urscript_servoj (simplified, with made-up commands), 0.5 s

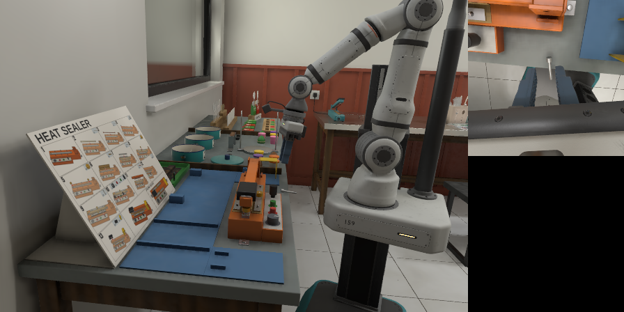R joints 69 -12 144 6 41 167, 177 -261 915, 12 -11 -99, -87 -50 -5, 24. Torso joints 382. Base. Camera 1154 49 1201, -86 -43 -27, -45 89 3
servoj([1.2058, -0.2178, 2.5091, 0.1095, 0.7091, 2.9113])
rq_move(199)
set_torso([0.382])
set_base([0.000, 0.000, 0.0000])

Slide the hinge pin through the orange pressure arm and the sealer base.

servoj([1.2057, -0.2269, 2.5023, 0.1073, 0.7238, 2.9141])
set_torso([0.332])
set_base([0.000, 0.000, -0.0001])
